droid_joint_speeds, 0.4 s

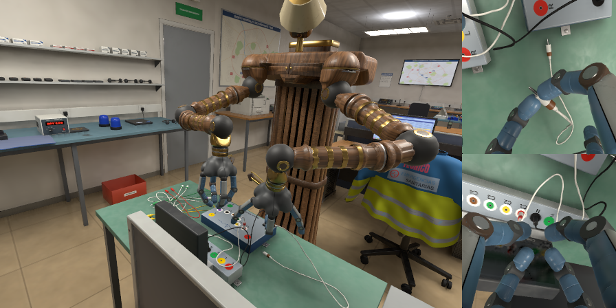R joints 17 71 -86 95 66 -89 13, 665 95 215, 11 8 -99, 44 89 12, 32, tips 0 -27 176, 23 0 176, 0 25 176, -23 0 176. L joints 60 75 -98 104 88 -87 80, 599 281 179, -19 -18 -96, -78 -56 26, 3, tips 0 11 162, 117 0 176, -2 -12 162, -116 0 177. Torso joints 398. Base. Camera 1219 665 661, -70 -65 -30, -69 72 5

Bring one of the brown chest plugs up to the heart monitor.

[0.38, -0.05, -0.14, 0.61, -0.26, 0.24, -0.26, 0.94, 0.000, 0.009, -0.001, -0.007, 0.000, -0.003, 0.000, -0.009, -0.004, 0.007, 0.000, -0.003, 0.01, 0.14, 0.34, -0.41, 0.64, -0.34, -0.02, 1.00, 0.000, 0.000, 0.000, 0.000, 0.000, 0.000, 0.000, 0.000, 0.000, 0.000, 0.000, 0.000, 0.000, 0.000, 0.000, 0.000]
